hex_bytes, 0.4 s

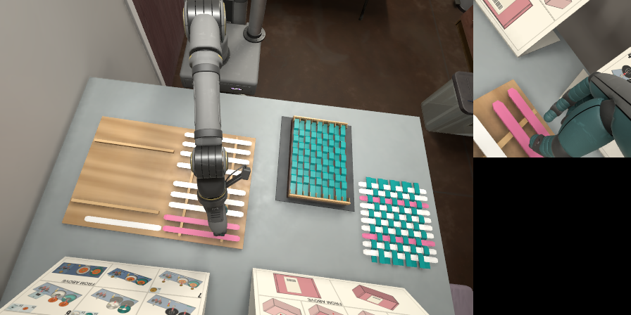R -14 613 35, 0 100 1, 6 1 -100, 11, tips 13 23 104, 13 56 105, 5 37 62. Base. Camera 690, 4 94 33, 100 -5 0

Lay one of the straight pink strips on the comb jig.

6A18CA8F37FA81194DDDD800800800800800800800800800800800800
